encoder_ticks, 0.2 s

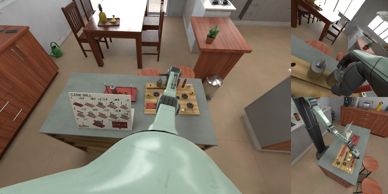R joints 6 47 36 4 -45 -6, 855 -54 94, 0 0 -100, 100 -3 0, 59, tips 20 17 149, 30 95 150, 8 95 150, -14 49 80. Torso joints 802. Base. Head 11 56. Camera 100 13 910, 55 11 -83, 19 -98 0
2117,2579,2454,2089,1532,1981,59,20,17,149,30,95,150,8,95,150,-14,49,80,802,0,0,2048,2172,2684

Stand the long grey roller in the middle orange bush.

2117,2578,2452,2089,1536,1981,59,19,17,149,30,95,150,8,95,150,-14,49,79,802,0,0,2048,2172,2684
